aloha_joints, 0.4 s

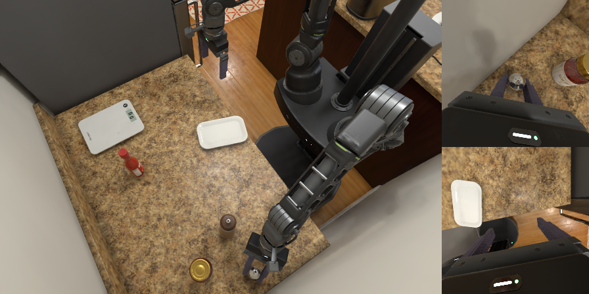R joints 68 -20 49 113 -4 72 -21, 373 -333 165, 2 0 -100, 2 -100 0, 110. L joints -36 37 -52 99 -12 24 35, 642 329 44, 45 28 -85, 53 -85 0, 38. Torso joints 550. Camera 722 275 958, -22 -35 -91, -85 53 0
[-0.633, 0.640, -0.911, 1.725, -0.204, 0.425, 0.612, 0.35, 1.194, -0.342, 0.853, 1.979, -0.070, 1.250, -0.360, 1.00, 0.550]

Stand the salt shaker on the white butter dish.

[-0.791, 0.523, -0.982, 1.844, -0.279, 0.433, 0.603, 0.25, 1.193, -0.343, 0.852, 1.980, -0.068, 1.250, -0.361, 1.00, 0.550]
